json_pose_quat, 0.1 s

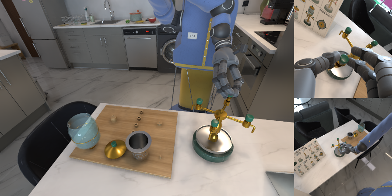R 721 193 1017, 72 30 -63, 61 -71 35, 17, tips 0 -17 176, 15 27 178, -15 19 180. Base. Camera 1258 102 1343, -72 -36 -59, -40 92 -7
{"arm": {"position": [0.721, 0.193, 1.017], "rotation": [0.015, 0.818, 0.379, 0.432], "gripper": 0.017, "thumb": [0.000, -0.017, 0.176], "index": [0.015, 0.027, 0.178], "middle": [-0.015, 0.019, 0.180]}, "base": [0.000, 0.000, 0.000]}

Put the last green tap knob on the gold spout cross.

{"arm": {"position": [0.721, 0.192, 1.012], "gripper": 0.002, "thumb": [0.000, -0.010, 0.174], "middle": [-0.015, 0.006, 0.176]}}
